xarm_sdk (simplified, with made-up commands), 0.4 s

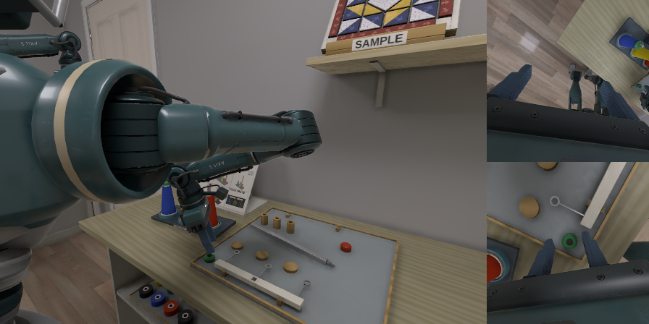R 326 -224 861, 8 -30 -95, -97 -23 -1, 44. L 494 308 1231, 0 0 -100, 0 -100 0, 110. Base. Camera -224 -430 1217, 96 20 -22, 20 -98 -1
right.set_servo_cartesian([325.9, -224.5, 861.2, -179.4, -18.0, -77.0])
right.set_gripper_position(344)
left.set_servo_cartesian([494.1, 307.9, 1230.9, 180.0, 0.0, 0.1])
left.set_gripper_position(850)
base.move(0.0, 0.0, 0.0)

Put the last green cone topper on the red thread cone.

right.set_servo_cartesian([325.9, -224.2, 826.1, -179.4, -18.0, -76.9])
left.set_servo_cartesian([494.1, 307.8, 1230.9, 180.0, 0.0, 0.1])
